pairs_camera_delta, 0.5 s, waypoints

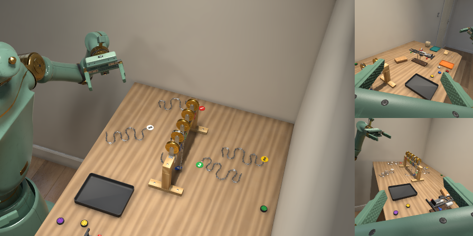R -473 245 1228, 73 -34 60, 68 20 -71, 110. L -249 -125 1593, 27 79 -56, -96 25 -11, 110. Base. Camera 1351, 6 -72 -69

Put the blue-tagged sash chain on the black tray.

R: position x=+2 y=+0 z=-1 rotation rx=+0.2 ry=-0.3 rz=+0.4 | L: position x=+2 y=-1 z=+0 rotation rx=-0.2 ry=-0.1 rz=+0.7 | base forward=+0 left=+0 turn_left=+0.0
